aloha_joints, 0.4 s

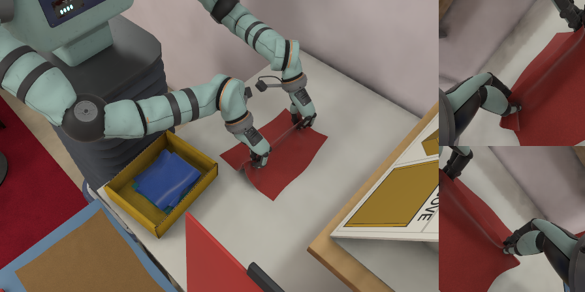R joints 65 4 -72 64 50 -86 105, 517 91 55, -3 0 -100, 100 -2 -3, 0, tips 12 34 106, 20 42 106, 3 42 105. L joints 22 29 -16 92 45 -77 38, 531 262 41, 0 0 -100, -99 11 0, 0, tips 11 -29 105, 15 -40 104, 2 -38 105. Torso joints 313. Base. Camera 773 -317 780, -40 43 -81, 74 67 -1
[0.389, 0.512, -0.273, 1.598, 0.786, -1.335, 0.660, 0.00, 0.011, -0.029, 0.105, 0.015, -0.040, 0.104, 0.002, -0.038, 0.105, 1.143, 0.072, -1.250, 1.109, 0.875, -1.507, 1.830, 0.00, 0.012, 0.034, 0.106, 0.020, 0.042, 0.106, 0.003, 0.042, 0.105, 0.313, 0.000, 0.000, 0.000]

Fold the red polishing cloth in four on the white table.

[0.405, 0.536, -0.238, 1.703, 0.919, -1.577, 0.776, 0.00, 0.014, -0.046, 0.099, 0.017, -0.029, 0.100, 0.004, -0.033, 0.103, 1.157, 0.111, -1.181, 1.239, 0.985, -1.667, 1.857, 0.01, 0.015, 0.053, 0.099, 0.017, 0.031, 0.101, 0.004, 0.038, 0.103, 0.313, 0.000, 0.000, 0.000]
